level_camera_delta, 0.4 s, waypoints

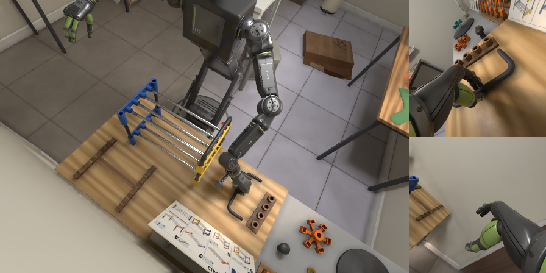R -437 638 755, -24 90 -36, -35 -42 -84, 82, tips 15 -1 125, 24 95 126, 6 95 126, -10 40 66, -22 39 59. L 280 1022 241, 4 100 -3, -84 5 55, 10, tips 15 -35 123, 23 -60 125, 6 -60 124, -10 -40 58, -21 -40 52. Base. Camera 1037, 10 89 45, 99 -11 0

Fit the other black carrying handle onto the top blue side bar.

R500500500500500501501t499499500i500500500m500500500r500500499l500500500 L501446500501500500490t502478491i498512496m500510495r500500500l500500499
